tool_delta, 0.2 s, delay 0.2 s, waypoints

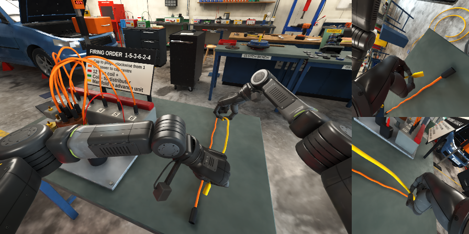R 214 411 530, -5 100 -6, -91 -2 42, 0, tips 17 39 106, 19 54 108, 7 45 62, -10 44 55, -22 42 51. L 101 406 232, 11 95 30, -94 0 34, 0, tips 18 -39 107, 19 -53 108, 6 -45 62, -10 -43 56, -22 -42 50. Base. Head 0 30. Camera 498, 0 60 80, 100 0 0

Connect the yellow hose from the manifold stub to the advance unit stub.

R577502425494542526500t505526481i506475479m500500500r500501499l500500500 L481526409499454497500t502482488i504517488m500500500r500500500l500500501 B500500500 E499501
